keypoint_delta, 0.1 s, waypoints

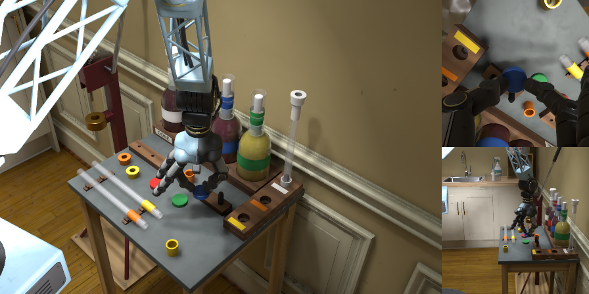R -41 817 844, 1 100 1, -100 1 7, 20, tips 0 -22 176, 30 105 172, 0 22 178, -30 107 170. Camera 935, 1 63 77, 100 -1 0

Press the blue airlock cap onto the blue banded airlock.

R517363585483501502513501500t500514495i500504497m500477491r500493504
